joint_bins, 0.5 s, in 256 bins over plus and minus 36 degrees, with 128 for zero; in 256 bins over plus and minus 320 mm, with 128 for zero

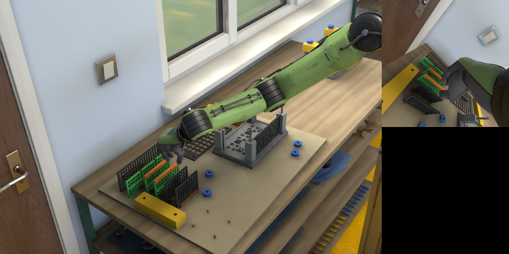R joints 16 45 79 -99 69, 420 -591 177, -21 -9 -97, 5 -100 8, 21, tips 14 29 124, 24 65 125, 7 65 125, -10 41 66. Torso joints 861. Base. Camera 1216 213 1037, -62 -56 -55, -64 76 -6

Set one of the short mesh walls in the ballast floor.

128 129 120 132 122 56 128 128 128 128 128 128 128 128 128 128 128 128 128 128 128 128
